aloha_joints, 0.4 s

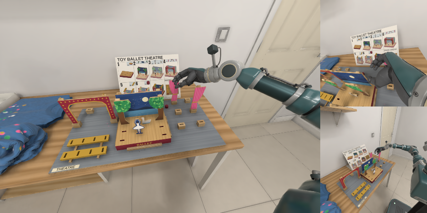R joints 113 79 -104 104 110 -36 50, 577 -245 233, 18 79 -59, 98 -22 1, 26, tips 15 26 125, 24 67 125, 7 67 125, -10 40 66, -22 39 60. Torso joints 548. Base. Head -17 40. Camera 134 -30 499, 74 -22 -64, -29 -96 0
[1.966, 1.379, -1.817, 1.815, 1.925, -0.621, 0.865, 0.27, 0.015, 0.026, 0.125, 0.024, 0.067, 0.125, 0.007, 0.067, 0.125, -0.010, 0.040, 0.066, -0.022, 0.039, 0.060, 0.548, 0.000, 0.000, 0.000, -0.296, 0.692]

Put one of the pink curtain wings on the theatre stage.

[1.855, 1.425, -1.716, 1.546, 2.255, -0.772, 0.412, 0.27, 0.015, 0.026, 0.124, 0.024, 0.067, 0.125, 0.007, 0.068, 0.125, -0.010, 0.040, 0.066, -0.021, 0.039, 0.060, 0.548, 0.000, 0.000, 0.000, -0.294, 0.692]
